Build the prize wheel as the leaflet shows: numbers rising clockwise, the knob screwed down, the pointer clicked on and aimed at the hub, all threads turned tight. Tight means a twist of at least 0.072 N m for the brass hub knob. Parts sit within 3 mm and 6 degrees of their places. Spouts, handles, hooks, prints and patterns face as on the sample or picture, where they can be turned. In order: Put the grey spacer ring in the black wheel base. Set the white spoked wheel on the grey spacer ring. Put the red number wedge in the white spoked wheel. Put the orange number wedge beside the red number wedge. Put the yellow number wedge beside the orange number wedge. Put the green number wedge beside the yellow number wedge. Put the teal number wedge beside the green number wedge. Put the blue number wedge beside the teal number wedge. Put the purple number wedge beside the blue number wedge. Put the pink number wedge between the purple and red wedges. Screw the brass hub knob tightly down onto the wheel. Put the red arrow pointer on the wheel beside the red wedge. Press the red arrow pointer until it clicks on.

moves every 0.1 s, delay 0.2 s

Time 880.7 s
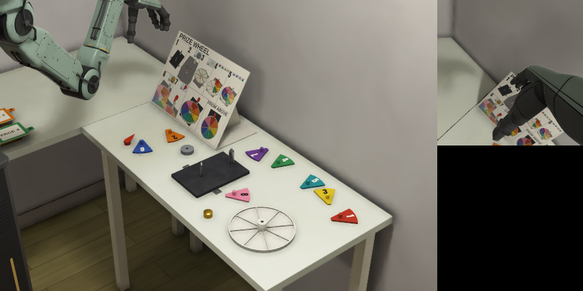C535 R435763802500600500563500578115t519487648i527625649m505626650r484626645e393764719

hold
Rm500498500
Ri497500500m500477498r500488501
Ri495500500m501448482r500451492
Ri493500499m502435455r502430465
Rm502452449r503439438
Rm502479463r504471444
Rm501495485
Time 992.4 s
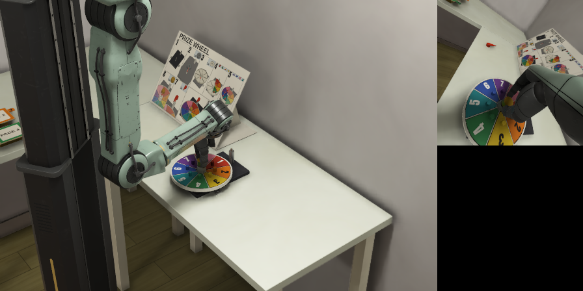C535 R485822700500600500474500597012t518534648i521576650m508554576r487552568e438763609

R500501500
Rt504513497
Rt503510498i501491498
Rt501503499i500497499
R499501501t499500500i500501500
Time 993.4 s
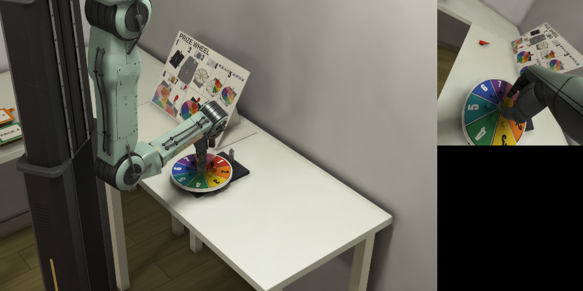C535 R485823701500600500485500599017t518530649i521577650m508554576r487552568e437763608

R499501505t502497499i499510500m500499508r500497507
R499501504t502498499i499508500m500498509r500497508
Rm500500507r500498508
R500500501t502502499m499500506
Rt502504500r500500503
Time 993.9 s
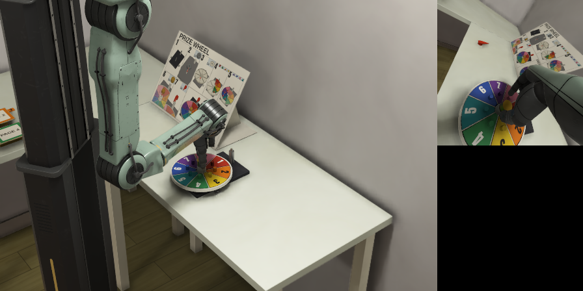C535 R484823703500600500485500599028t519521649i520585650m508552582r487549572e438763609

R499500501r500500502
R494500503t501505500
R489500505t501506500
R488500508
R490500512t500509499
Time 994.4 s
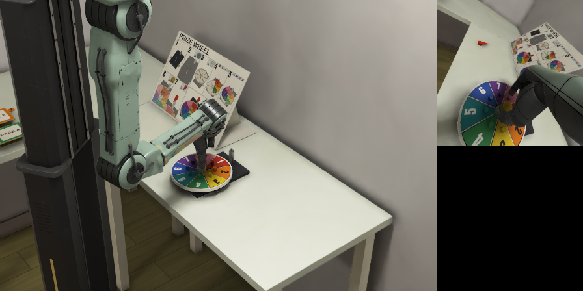C535 R483823704500600500485500599032t520519649i520588650m508552589r487548580e438763609

R494500514t499509499
R499500516t497509499
R505500516
R509500513t496503500
R513500508t496500500
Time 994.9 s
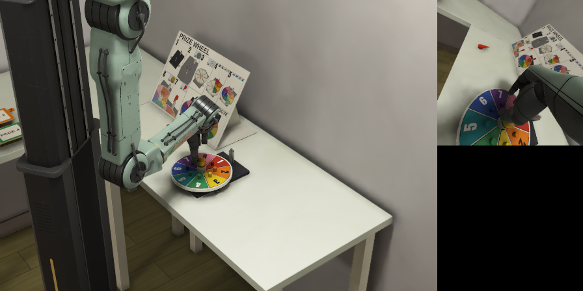C535 R479823709500600500485500599025t523526648i520588650m508552589r487548580e440763610

R515499503t498498500
R514500497t500496500
R513500493t501495501
R508500488t501494501
R503501485t501493501
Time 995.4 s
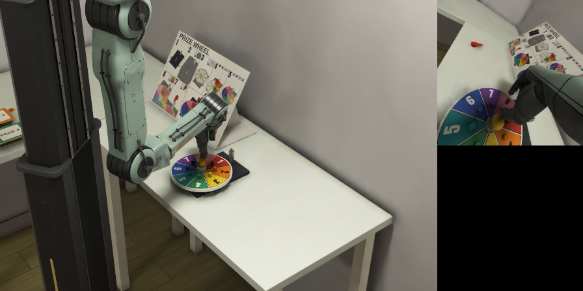C535 R486823713500600500485500599022t518529648i520588650m508552589r487548580e443763615

R498501485t502493501
R494500486t504494501
R490500488t505496501
R487500492t506499500
R486501498t506502500
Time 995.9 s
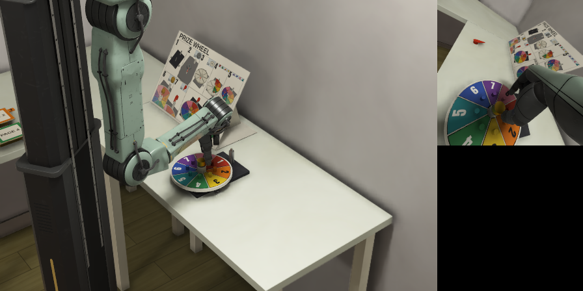C535 R488823706500600500485500599030t516522649i520588650m508552589r487548580e441763612

R486501502t505504500
R488500507t503506500
R490500511t501507499
R494500513t499508499
R498500515t498508499
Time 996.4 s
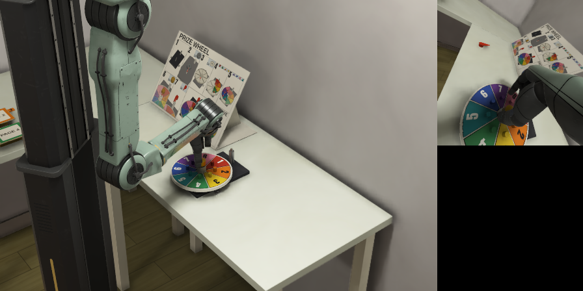C535 R481823705500600500485500599033t523518649i520588650m508552589r487548580e438763608

R503499515t497507499
R508499513t496505500
R513500508t495502500
R516500504t496500500
R515501497t498497500
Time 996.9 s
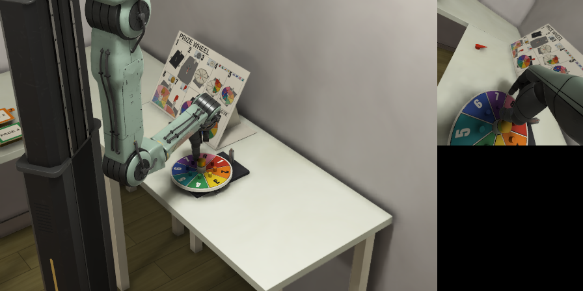C535 R480823712500600500485500599023t522528648i520588650m508552589r487548580e442763612

R512500492t499496500
R508500488t500495500
R503500485t501494501
R498500485t502493501
R494500486
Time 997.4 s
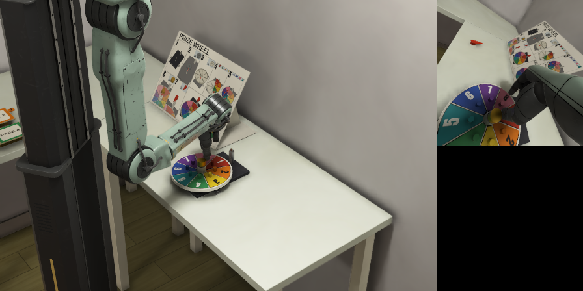C535 R488823711500600500485500599023t518529648i520588650m508552589r487548580e443763615

R490501489t505496501
R487501492t506499501
R485501497t506502500
R485501502t505504500
R488500507t504506500
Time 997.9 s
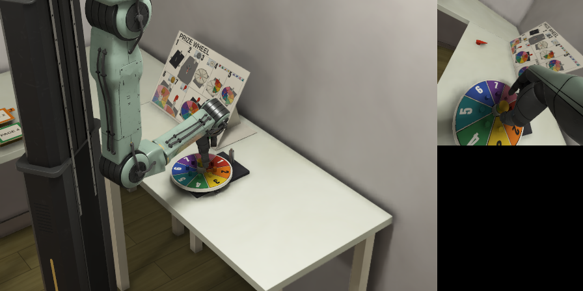C535 R485823704500600500485500599033t517518649i520588650m508552589r487548580e439763610

R491500511t502507499
R494500514t500508499
R498499515t498507499
R503499515t497506499
R508500513t495504500
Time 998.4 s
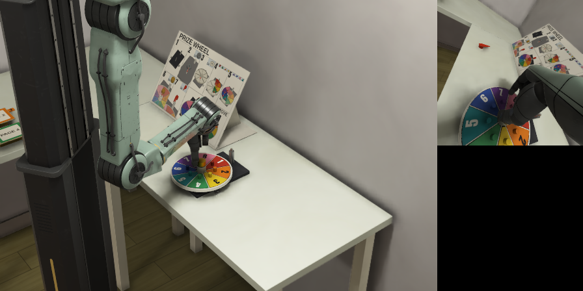C535 R479823707500600500485500599030t524521649i520588650m508552589r487548580e439763609

R513501508t496501500
R515500503t498498500
R514500497t499496500
R513500492t499495500
R509500487t499494501
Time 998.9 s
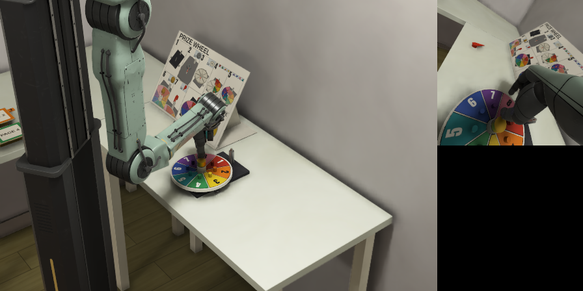C535 R483823714500600500485500599023t520528648i520588650m508552589r487548580e443763615

R503501485
R498501485t501493501
R494500485
R490501488t504496500
R487501492t505499500
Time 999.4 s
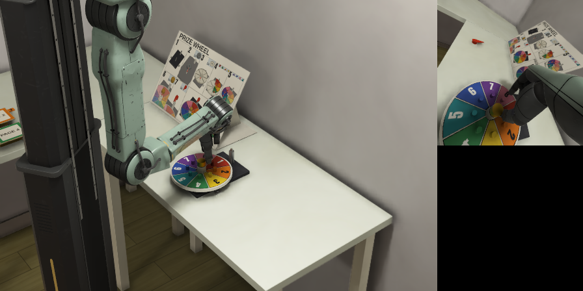C535 R488823708500600500485500599027t516524649i520588650m508552589r487548580e442763613

R485500497t506501500
R485500502t505504500
R488500507t504505500
R490500511t502507500
R494500513t500508500
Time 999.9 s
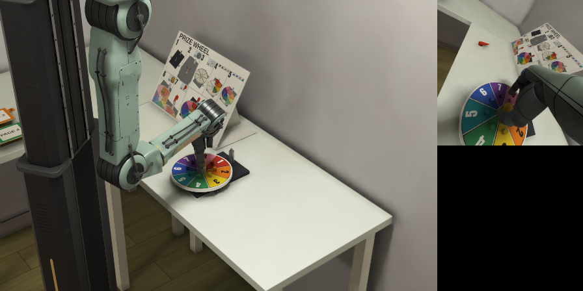C535 R483823704500600500485500599034t520517649i520588650m508552589r487548580e438763608

R498500515t498509500
R503500515t497507500
R508500514t496505499
R513500509t495502499
R515500503t497499499
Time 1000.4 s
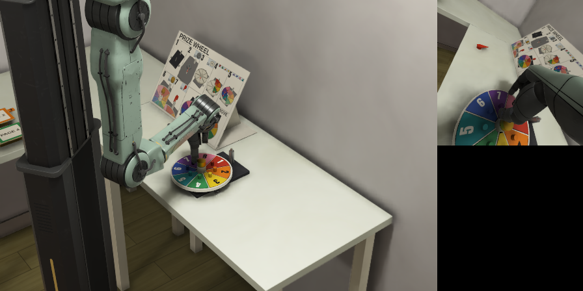C535 R479823711500600500485500599025t524526649i520588650m508552589r487548580e441763611

R514500497t499496500
R513499492
R508500488t500495501
R503501485t500494501
R498501484t501492501
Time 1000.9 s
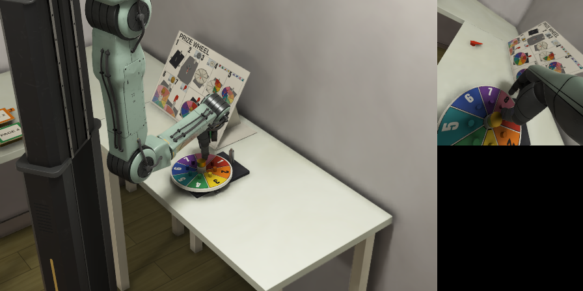C535 R487823712500600500485500599023t519528648i520588650m508552589r487548580e444763615

R495501484t502491501
R491501480t504491501
R489501477t506493501
R493500485t504498500
R498500495t501503500
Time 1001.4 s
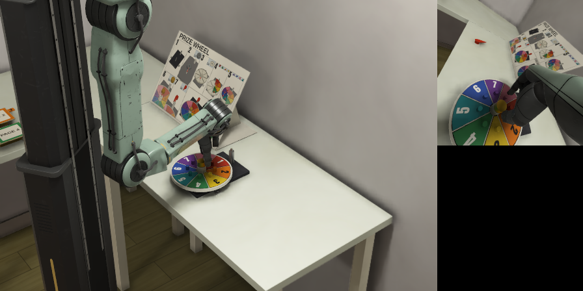C535 R487823704500600500484500599030t517522649i520588650m508552589r487548580e439763610

Rt499504500
Rt499504500
hold
Rt500504500i500496500
Rt500505500
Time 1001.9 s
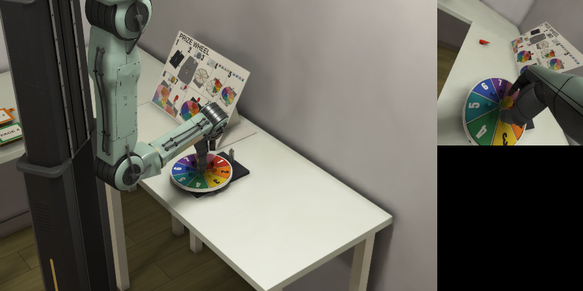C535 R485823700500600500485500599028t520523649i520588650m508552589r487548580e436763607

Rt500505500i500496500
Rt500505500i500496500
Rt500505500i500496500
Rt499505500i500496500
Rt499505500i500495500
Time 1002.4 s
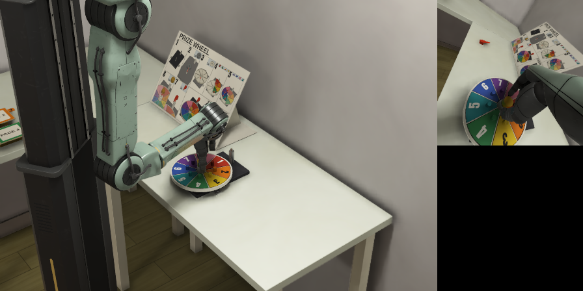C535 R485823700500600500485500599021t520529649i520584650m508552589r487548580e436763608

Rt499505500i500495500
Rt500500499i500495500
Rt500499499i500495500
Rt501506499i501496499
Rt501517496i502488496m500500498r500501497
